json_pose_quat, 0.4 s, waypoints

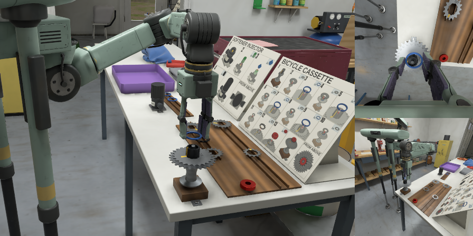R 377 -390 970, 0 1 -100, 91 -42 0, 41. Base. Camera -237 -908 1322, 68 63 -37, 70 -72 5
{"arm": {"position": [0.377, -0.390, 0.970], "rotation": [0.003, -0.841, -0.540, -0.003], "gripper": 0.041}, "base": [0.000, 0.000, 0.000]}

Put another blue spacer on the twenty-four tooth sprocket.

{"arm": {"position": [0.367, -0.401, 0.953], "rotation": [-0.001, -0.841, -0.540, 0.000], "gripper": 0.035}}
